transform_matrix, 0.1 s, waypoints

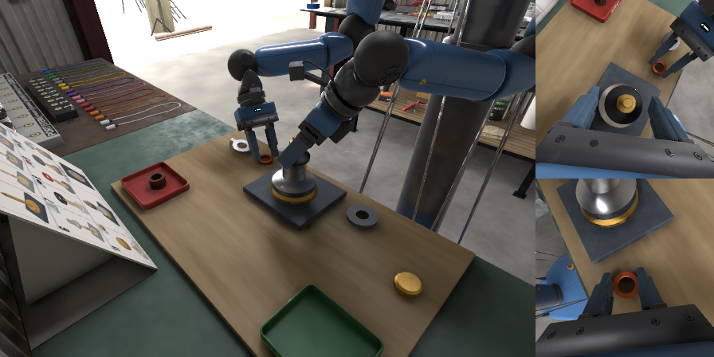R 461 -227 35, 19 54 -82, 94 -34 0, 38. L 504 -90 129, 20 -54 -82, -94 -34 0, 76. Base. Camera 886 257 441, -53 -60 -60, -73 68 -3
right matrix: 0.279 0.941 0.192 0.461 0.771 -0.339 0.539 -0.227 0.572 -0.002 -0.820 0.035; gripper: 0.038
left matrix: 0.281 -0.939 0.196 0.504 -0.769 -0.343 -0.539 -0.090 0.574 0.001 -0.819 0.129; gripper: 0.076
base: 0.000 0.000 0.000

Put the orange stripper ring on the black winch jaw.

right matrix: 0.282 0.939 0.195 0.467 0.770 -0.343 0.538 -0.209 0.572 -0.002 -0.821 0.120; gripper: 0.029
left matrix: 0.287 -0.937 0.199 0.487 -0.765 -0.349 -0.541 -0.039 0.576 0.003 -0.817 0.150
base: 0.000 0.000 -0.001
